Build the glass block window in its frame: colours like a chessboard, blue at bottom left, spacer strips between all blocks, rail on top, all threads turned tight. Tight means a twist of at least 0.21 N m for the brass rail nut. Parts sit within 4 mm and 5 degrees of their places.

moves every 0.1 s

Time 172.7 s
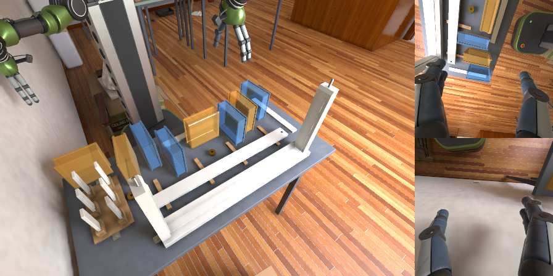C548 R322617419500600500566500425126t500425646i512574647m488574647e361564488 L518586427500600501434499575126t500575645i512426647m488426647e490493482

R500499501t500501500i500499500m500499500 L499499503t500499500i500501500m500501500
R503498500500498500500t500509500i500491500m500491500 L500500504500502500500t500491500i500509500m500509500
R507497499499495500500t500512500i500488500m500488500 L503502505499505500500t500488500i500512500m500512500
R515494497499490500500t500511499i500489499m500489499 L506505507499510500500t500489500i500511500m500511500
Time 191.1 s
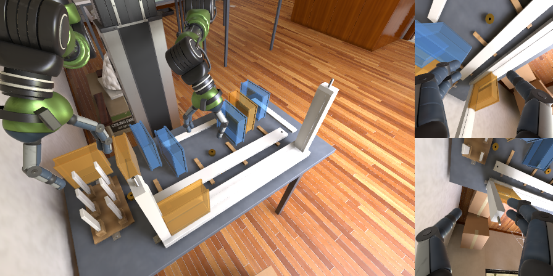C548 R438583307515598491554500584081t500450646i512549647m488549647e404563398 L495623369489599489595507471082t500550645i512451646m488451647e492564467

L521499574502475501500
L521499573502475502500
L520499571502476502500
L518499565502478501500
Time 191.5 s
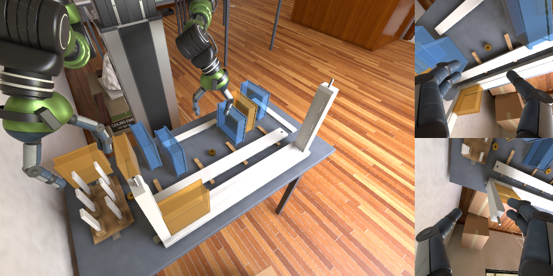C548 R438583308515598491554500584081t500450646i512549647m488549647e404563398 L502623393491599487600509499082t500550645i512451646m488451647e493562487

L515499557502481501500
L512499544502485500500
L508499532501489500500
L504499519
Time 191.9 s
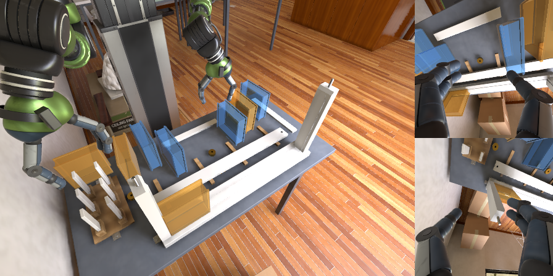C548 R438583308515598491554500584081t500450646i512549647m488549647e404563398 L506622409492599487598510518082t500550645i512451646m488451647e492558499

L502499509500497500500
hold
hold
hold
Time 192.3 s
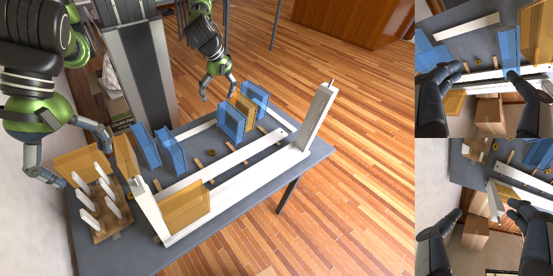C548 R438583307515598491554500584081t500450646i512549647m488549647e404563398 L506622411492599487597510520082t500550645i512451646m488451647e492557501

B500501500
B500508500
B500521500
B500535499
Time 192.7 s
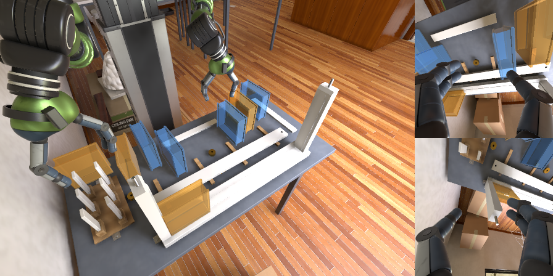C548 R441583310515598491554499584081t500450646i512549647m488549647e407563400 L510622413493599488597509520082t500550645i512451646m488451647e495557503

B500546499
B500553500
B500555500
B500552500
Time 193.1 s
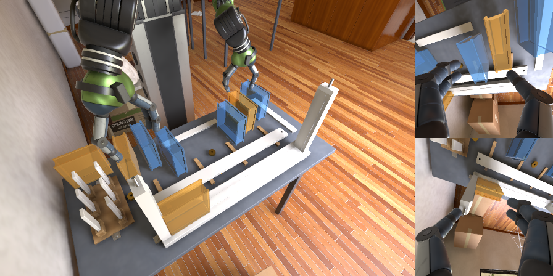C548 R463582324514599490554500584081t500450646i512549647m488549647e426563411 L531622427492599487597510520082t500550645i512451646m488451647e513557515

B500545499
B500534499
B500519500
R495501498 L495499499
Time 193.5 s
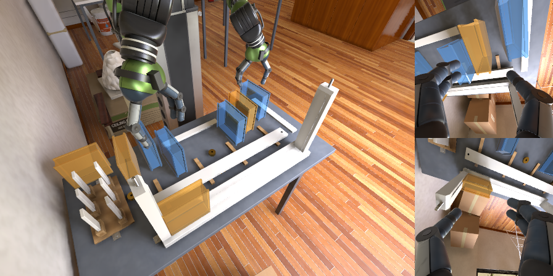C548 R474582330514599490555500584081t500450646i512549647m488549647e438563420 L542622434492599487597511520082t500550645i512451646m488451647e527557522

hold
hold
hold
hold
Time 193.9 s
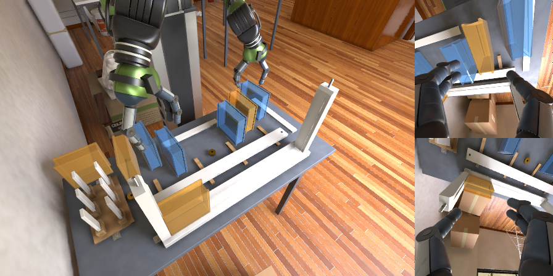C548 R471583329515598491555500584081t500450646i512549647m488549647e438563419 L540622432493599487597510520082t500550645i512451646m488451647e526557522

hold
hold
hold
hold
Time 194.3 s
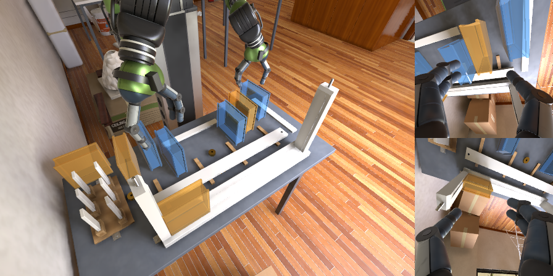C548 R473582329514598491555500584081t500450646i512549647m488549647e438563419 L541622433492599487597510520082t500550645i512451646m488451647e527557522

hold
R497505507500501500500 L502502506500497499500
R497512515500503500500 L506505513500494499500
R495523527501506500500 L512510524500489498500
